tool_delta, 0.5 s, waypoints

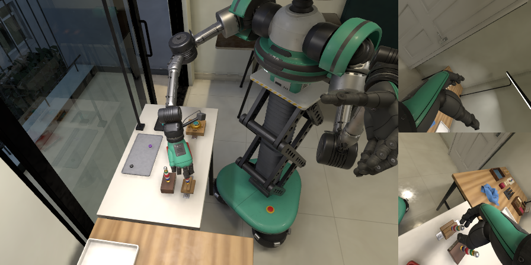R -83 789 576, -6 98 17, 32 18 -93, 21, tips 15 29 124, 24 65 125, 6 64 125, -10 40 66, -21 39 60. L 215 300 283, -93 -6 -36, -33 -31 89, 96, tips 15 12 123, 21 -106 124, 4 -106 125, -13 -107 122, -28 -104 102. Camera 912, -3 72 69, 100 4 0

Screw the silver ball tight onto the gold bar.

R500503506502476385499t500500500i500499500m500500500r500500500l500500500 L500500500
